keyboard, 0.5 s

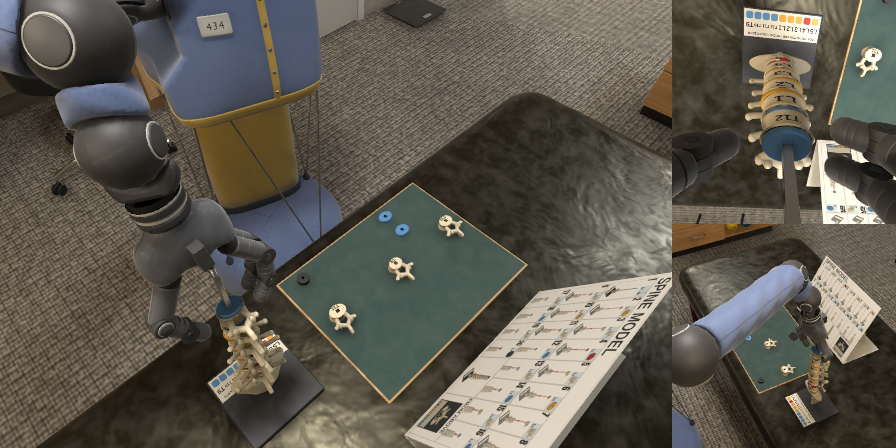R -155 545 281, 18 98 -12, 71 -5 70, 64, tips 0 -44 171, 15 43 172, -15 42 172. Base. Camera 1551, -2 79 61, 100 3 0

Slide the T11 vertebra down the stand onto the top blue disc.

> a11 r3 w13 thumb 0 -1 0 B 0 0 -0.1
